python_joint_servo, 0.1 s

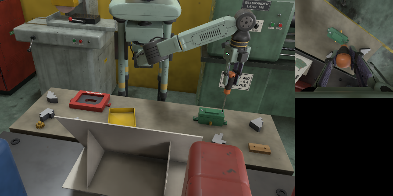R joints -3 116 -71 68 -71 116 -121, 627 360 1125, 0 0 -100, -37 93 0, 31. Torso joints 617. Base. Camera 1521 4 1594, -84 2 -54, 0 100 3
arm.servo_j([-0.058, 2.026, -1.238, 1.191, -1.232, 2.022, -2.118])
arm.gripper.move(0.031)
torso.move(0.617)
base.move(0.000, 0.000, 0.000)

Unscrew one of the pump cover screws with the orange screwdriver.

arm.servo_j([-0.053, 2.024, -1.245, 1.197, -1.228, 2.014, -2.146])
arm.gripper.move(0.022)
